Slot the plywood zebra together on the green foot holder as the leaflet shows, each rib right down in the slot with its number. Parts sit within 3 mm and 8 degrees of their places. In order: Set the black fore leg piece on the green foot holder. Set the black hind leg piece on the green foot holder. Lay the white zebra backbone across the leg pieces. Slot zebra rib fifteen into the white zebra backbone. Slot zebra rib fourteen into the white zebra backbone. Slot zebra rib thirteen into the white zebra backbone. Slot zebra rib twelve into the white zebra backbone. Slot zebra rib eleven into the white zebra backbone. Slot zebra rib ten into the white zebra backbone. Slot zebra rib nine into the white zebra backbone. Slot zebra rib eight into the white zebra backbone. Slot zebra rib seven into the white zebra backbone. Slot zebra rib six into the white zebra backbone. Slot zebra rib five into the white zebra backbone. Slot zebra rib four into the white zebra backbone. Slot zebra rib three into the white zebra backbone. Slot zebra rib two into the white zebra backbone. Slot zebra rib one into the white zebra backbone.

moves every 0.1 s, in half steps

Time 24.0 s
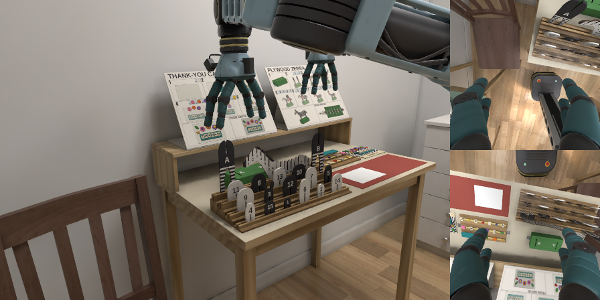C515 R575523510500600500427500432112t519434631i519566631m481566631r481434631e651480497 L504529422500600500573500569112t519566631i519434631m481434631r481566631e528487350

R503500499 L503498499
R503494499 L503494499
R503484499e496488498 L503484499e500486504
R503468499e496472498 L503468499e500470504
R504452497e496456498 L504452500e500454504
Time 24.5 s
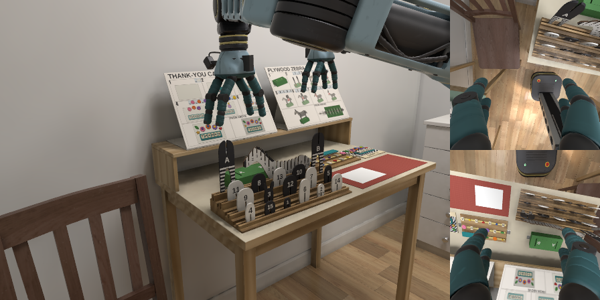C515 R575521510500600500427500432112t519434631i519566631m481566631r481434631e650478497 L504527422500600500573500569112t519566631i519434631m481434631r481566631e528485350

R505438498e495448497 L504438500e499446506
R505436498e495444497 L504434500e499442506
R504436500e495444497 L503434499e499442506
R503442499e495444497 L503440499e500442504
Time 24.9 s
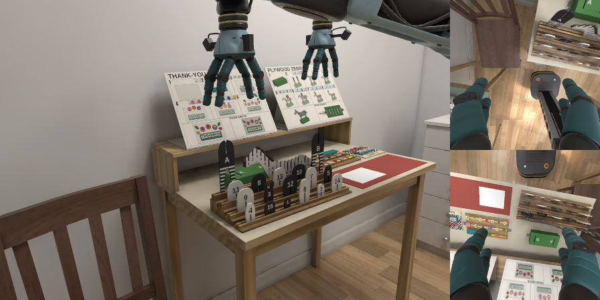C515 R576511509500600500427500431112t519434631i519566631m481566631r481434631e650469497 L504517423500600500573500569112t519566631i519434631m481434631r481566631e528476350

R503444499e496446498 L503444499e500444504
R503446499e496448498 L503446499e500446504
R504448500e496450500 L503448499e500448504
R504448500e496450500 L503446499e500448504
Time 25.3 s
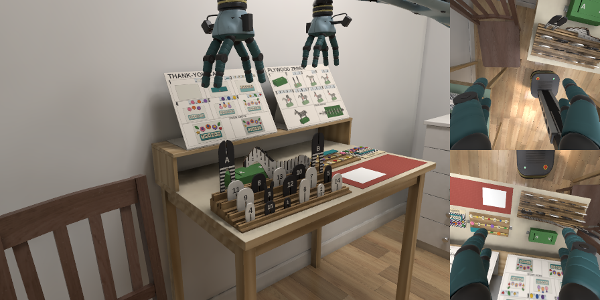C515 R575503509500600500427500432112t519434631i519566631m481566631r481434631e650460497 L504509422500600500573500569112t519566631i519434631m481434631r481566631e528467350

R504448500e496450500 L504448500e498448504
R503446499e496448500 L504444500e500446504
R503448499e496448500 L504448500e498446504
R503458499e497452501 L503458499e499450502
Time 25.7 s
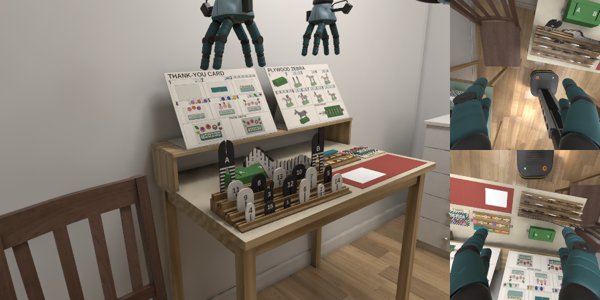C515 R575494510500600500427500432112t519434631i519566631m481566631r481434631e650451497 L504500423500600500573500569112t519566631i519434631m481434631r481566631e528458350

L504474497
hold
L503496499
hold
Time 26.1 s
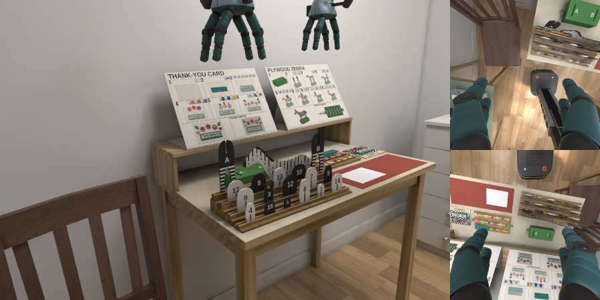C515 R575491509500600500427500432112t519434631i519566631m481566631r481434631e651447497 L504496422500600500573500569112t519566631i519434631m481434631r481566631e528454350

hold
R505496498
hold
B502501502
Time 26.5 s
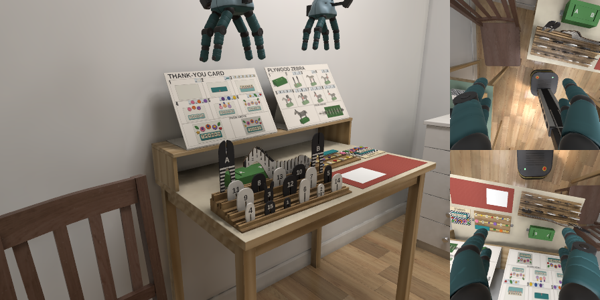C515 R575490509500600500427500432112t519434631i519566631m481566631r481434631e651447497 L504496422500600500573500569112t519566631i519434631m481434631r481566631e528454350

B508507510
B517517522
B527528535
B535537546
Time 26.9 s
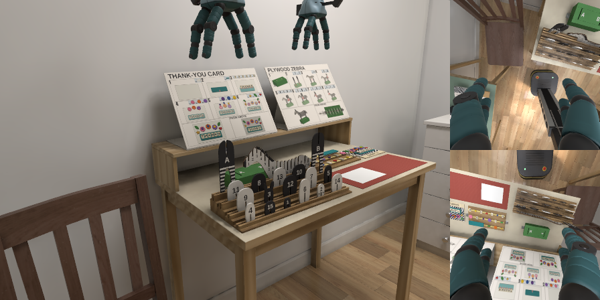C515 R563490506499600500431499428112t519434631i519566631m481566631r481434631e636447497 L496495416499600500569501572112t519566631i519434631m481434631r481566631e521454344

B540544554
B543547558
B543547558
B541544555
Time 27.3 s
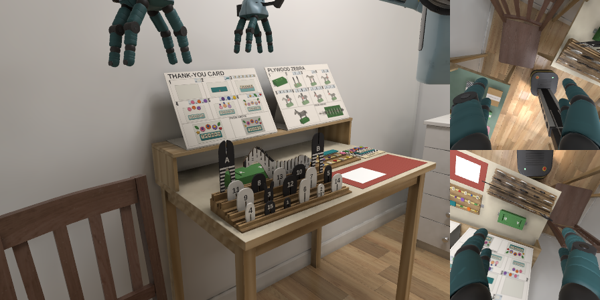C515 R516491489501600500443500418112t519434631i519566631m481566631r481434631e593447493 L465497389501600500556500583112t519566631i519434631m481434631r481566631e505454323

B536539549
B530531540
B521521528
B511511514
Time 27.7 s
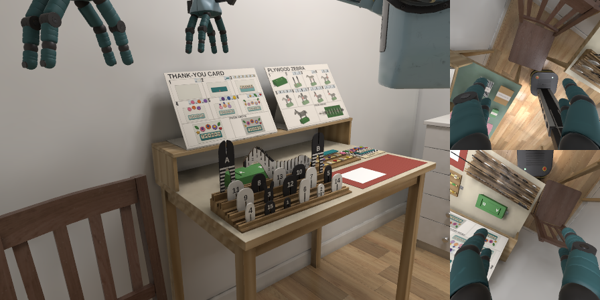C515 R486490472501600501454501411112t519434631i519566631m481566631r481434631e563447486 L448497366500600501546499589112t519566631i519434631m481434631r481566631e495454306

hold
hold
hold
hold
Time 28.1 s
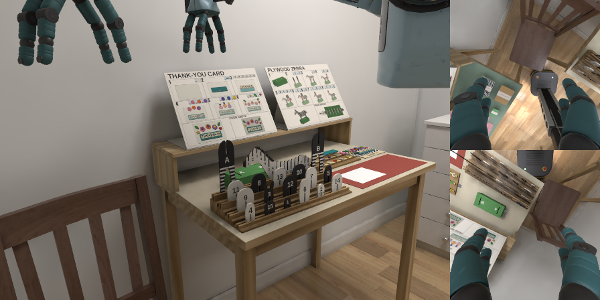C515 R487490472500600500454500411112t519434631i519566631m481566631r481434631e562447486 L449495366500600500546500589112t519566631i519434631m481434631r481566631e494454305

hold
hold
hold
hold
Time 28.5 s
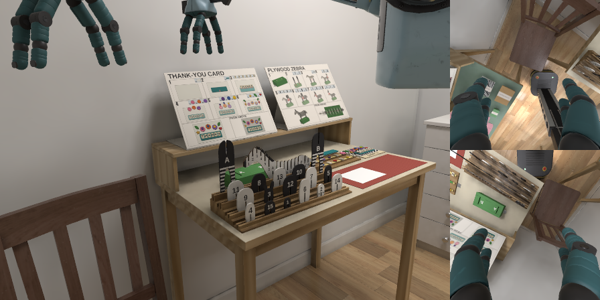C515 R485490471500600500454500411112t519434631i519566631m481566631r481434631e561447485 L447497366500600500546500589112t519566631i519434631m481434631r481566631e494454305

hold
hold
hold
hold
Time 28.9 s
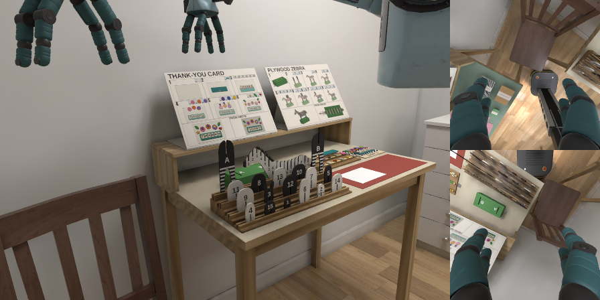C515 R486490472500600500454500411112t519434631i519566631m481566631r481434631e561447485 L448496366500600500546500589112t519566631i519434631m481434631r481566631e494454305

R507520499500490500500t500508500i500492500m500492500r500508500
R513542500500478500500t500512500i500488500m500488500r500512500
R523572503500462500500t500511500i500489500m500489500r500511500
R528594503500450500500t500511499i500490499m500490499r500510499
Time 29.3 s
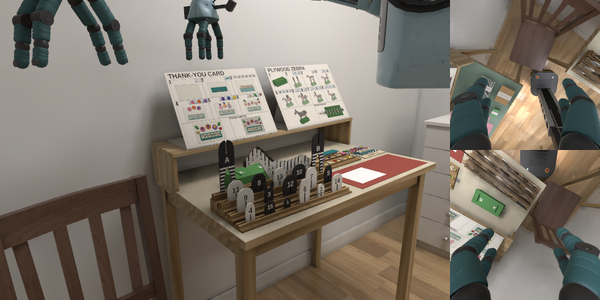C515 R487496471500600500463500407094t519445631i519555632m481555632r481445632e562449487 L448496366500600500546500589112t519566631i519434631m481434631r481566631e494454305

R532618503500438500500t500511500i500489500m500489500r500511500
R533636501500430500500t500511500i500489500m500489500r500511500
R533644501500426500500t500512500i500488500m500488500r500512500
R534642499500426500500t500512500i500489500m500489500r500511500
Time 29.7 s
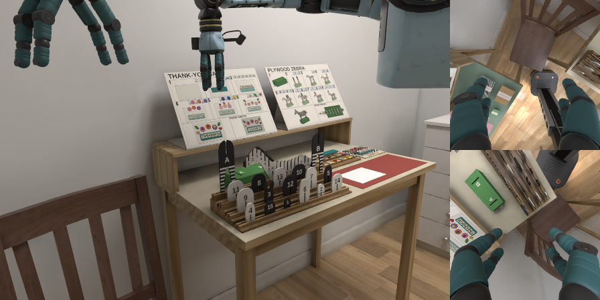C515 R492517472500600501500501400068t519459631i519543631m481543631r481457631e566458494 L448496366500600500546500589112t519566631i519434631m481434631r481566631e494454305

R531630500500432500500t500512500i500489500m500489500r500511500
R531616500500438500500t500512500i500488500m500488500r500512500
R524598501499448502500t500512500i500488500m500488500r500512500
R521582499499456502500t500512500i500488500m500488500r500512500
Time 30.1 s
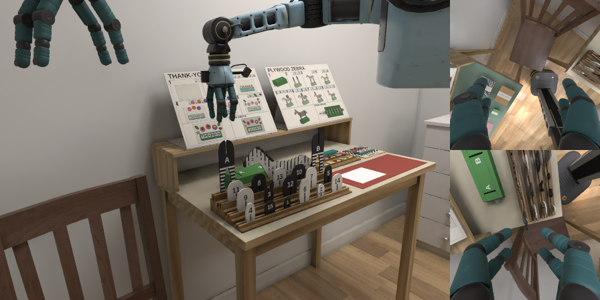C515 R496535472500600501533501406043t519473631i519531631m481531631r481469631e567467497 L448496366500600500546500589112t519566631i519434631m481434631r481566631e494454305

R515564501499466502500t500506500i500487500m500487500r500513500
R512548499500474500500t500506500i500494500m500494500r500506500
R509528500i500494500m500494500r500506500
Rt500504499i500494498m500494498r500506498
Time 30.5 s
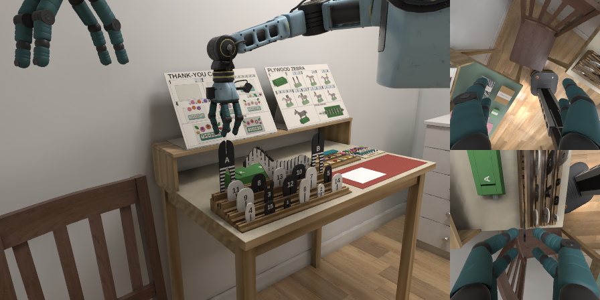C515 R498547472500600500552500414020t519483631i519519632m481519632r481481632e568471497 L448496366500600500546500589112t519566631i519434631m481434631r481566631e494454305

Rt500509496i500485494m500485494r500515494
R503500499t500501500i500498500m500498500r500502500
Rt500498501
hold
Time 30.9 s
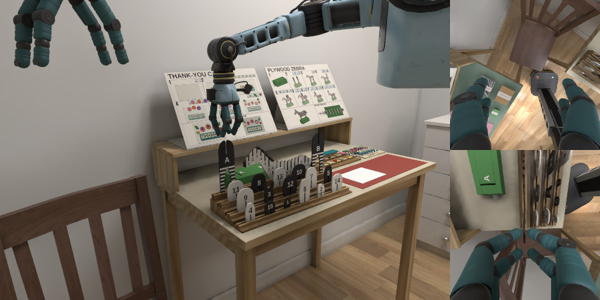C515 R498547472500600500552500415008t519488630i519511629m481511629r481489629e568471497 L448496366500600500546500589112t519566631i519434631m481434631r481566631e494454305

Ri500503501
hold
R504498500
R506498501
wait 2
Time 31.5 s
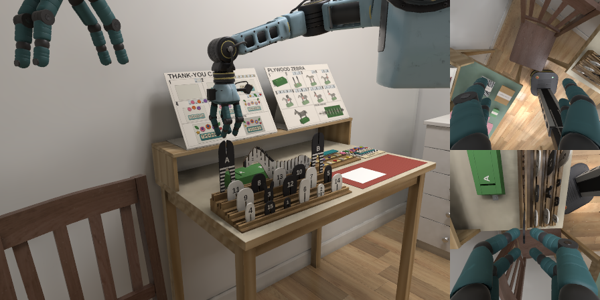C515 R498547472500600500552500415014t519485631i519515631m481515631r481485631e568471498 L448496366500600500546500589112t519566631i519434631m481434631r481566631e494454305

hold
hold
R500510500e496498496
R498524499
R498542499
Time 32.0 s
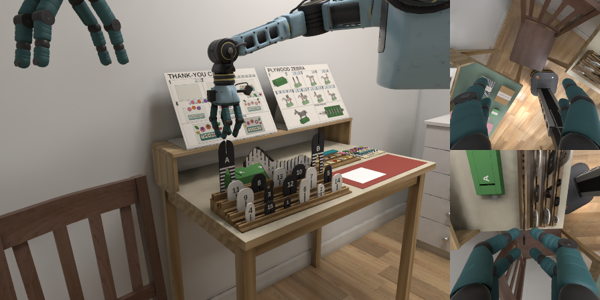C515 R498549472500600500552500414014t519485631i519516631m481515631r481485631e568471497 L448496366500600500546500589112t519566631i519434631m481434631r481566631e494454305

R500552500
R502550501
R504538502
R504522500
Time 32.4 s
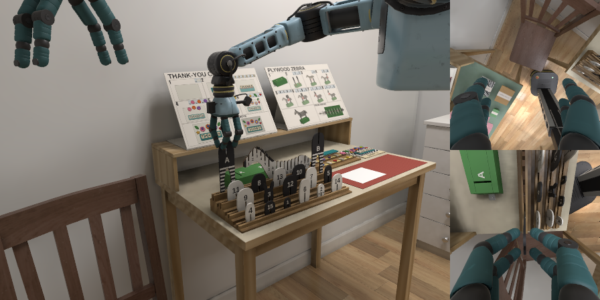C515 R498557472500600500552500415014t519485631i519516631m481515631r481485631e566475496 L448496366500600500546500589112t519566631i519434631m481434631r481566631e494454306

hold
hold
hold
hold
Rt500506500i500495499m500495499r500505499
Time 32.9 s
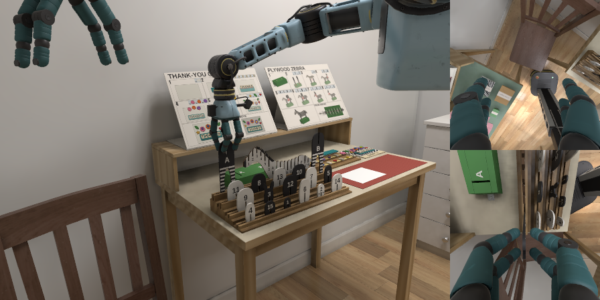C515 R498558472500600500552500415014t519485631i519515631m481515631r481485631e566475496 L448496366500600500546500589112t519566631i519434631m481434631r481566631e494454306

hold
Rt500506500i500495499m500495499r500505499
Ri500495499m500495499r500505499
Rt500501500i500495499m500495499r500505499
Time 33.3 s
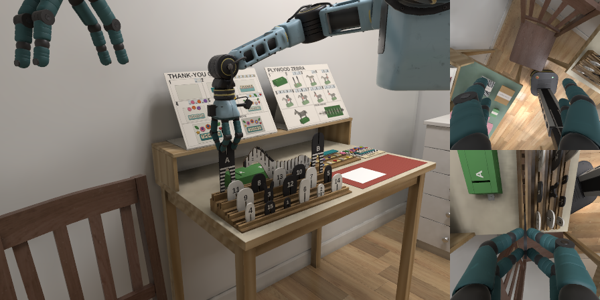C515 R498558472500600500552500415002t519491631i519510630m481509630r481491630e566475496 L448496366500600500546500589112t519566631i519434631m481434631r481566631e494454306

Rt500501500i500495499m500495499r500505499
Ri500495499m500494499r500505499
Rt500502500i500495499m500494498r500506498
Rt500503499i500494498m500493497r500507497
Rt500504499i500493498m500493497
Rt500505498i500493497
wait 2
R502484501
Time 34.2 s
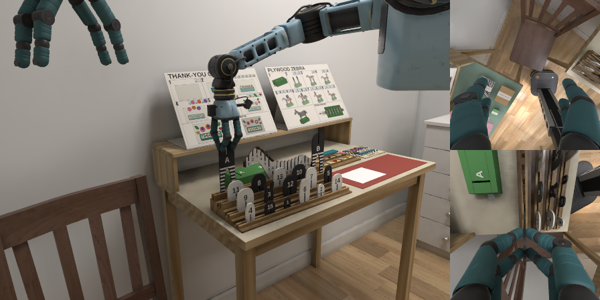C515 R498558472500600500552500415000t519491632i519508630m481508630r481492630e566475496 L448496366500600500546500589112t519566631i519434631m481434631r481566631e494454306

R502466501499498502500
R503444504499490502500
R505434512500478500500
R510442534500456500500
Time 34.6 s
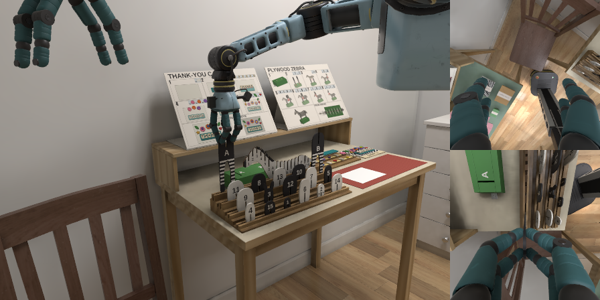C515 R498551473499600500556501417000t519492631i519508630m481508630r481492630e568472497 L448496366500600500546500589112t519566631i519434631m481434631r481566631e494454306

R514460556501436498500
R518480574500422500500
R519494581500416500500
R520502584500416500500
